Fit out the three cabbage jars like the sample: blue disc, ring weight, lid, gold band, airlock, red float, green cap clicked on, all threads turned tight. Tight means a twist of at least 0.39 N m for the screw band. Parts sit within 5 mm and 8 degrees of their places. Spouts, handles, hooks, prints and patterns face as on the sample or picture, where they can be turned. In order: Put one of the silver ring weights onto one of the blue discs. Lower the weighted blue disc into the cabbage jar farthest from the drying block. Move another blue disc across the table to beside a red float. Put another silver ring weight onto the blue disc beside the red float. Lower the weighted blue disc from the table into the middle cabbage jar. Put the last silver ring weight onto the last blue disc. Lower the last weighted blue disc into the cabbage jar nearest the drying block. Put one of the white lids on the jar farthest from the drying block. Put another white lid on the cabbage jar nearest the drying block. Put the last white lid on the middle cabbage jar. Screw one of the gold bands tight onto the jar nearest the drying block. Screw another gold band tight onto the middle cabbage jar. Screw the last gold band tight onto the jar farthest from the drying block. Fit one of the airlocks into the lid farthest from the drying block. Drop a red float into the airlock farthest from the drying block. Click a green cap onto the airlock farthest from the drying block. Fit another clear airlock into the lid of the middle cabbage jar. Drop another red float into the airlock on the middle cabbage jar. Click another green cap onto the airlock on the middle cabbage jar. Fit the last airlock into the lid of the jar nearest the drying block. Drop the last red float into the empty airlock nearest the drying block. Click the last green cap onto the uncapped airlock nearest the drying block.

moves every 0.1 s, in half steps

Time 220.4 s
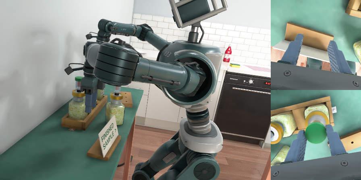C518 R455569537487599502512500599037e513520592 L467586439500600500512500599047e492525369

R500510500
R500504500
R500502500500500500510
hold
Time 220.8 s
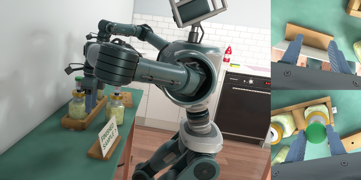C518 R455570537487599502512500599038e513520592 L467586439500600500512500599047e492525369

hold
R500500500
hold
hold
R500486500
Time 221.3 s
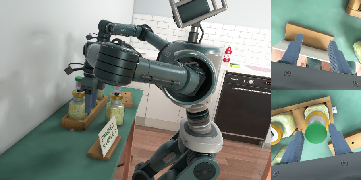C518 R455570537487599502512500599047e513520592 L467586439500600500512500599047e492525369

R502470502
R507456509
R519454519498500496500
R541476543498500494500e540496529
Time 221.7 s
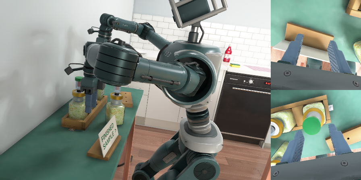C518 R458561540488599501512500599047e515518593 L467586439500600500512500599047e492525369

R561506563499498492500e561512547
R574534576499500490500e574530556
R574550576499500488500e578542554
R571560574499500490500e579546546
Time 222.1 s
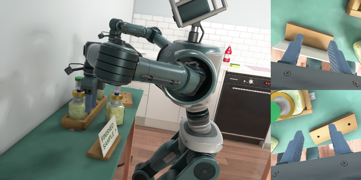C518 R473568555495600501512500599047e529523604 L467586439500600500512500599047e492525369

R567566569499500490500e577544538
R558572559499500492500
R547572546501500492500
R528558528
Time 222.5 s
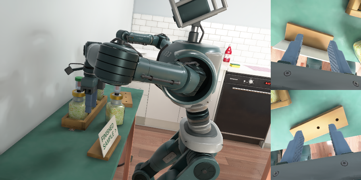C518 R484583567500600500512500599047e544532610 L467586439500600500512500599047e492525369

R513540515
R504520504
hold
hold
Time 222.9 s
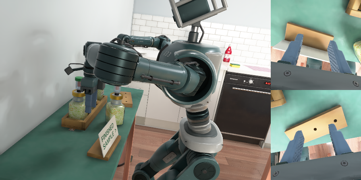C518 R485586568500600500512500599047e546534611 L467586439500600500512500599047e492525369

R500500500
hold
hold
hold
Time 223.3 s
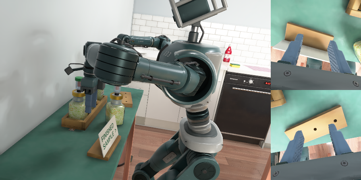C518 R485586568500600500512500599047e546534611 L467586439500600500512500599047e492525369

hold
hold
hold
hold
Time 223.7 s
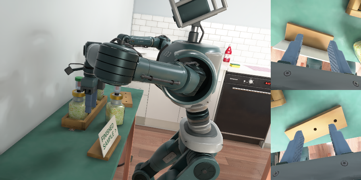C518 R485586568500600500512500599047e546534611 L467586439500600500512500599047e492525369

done
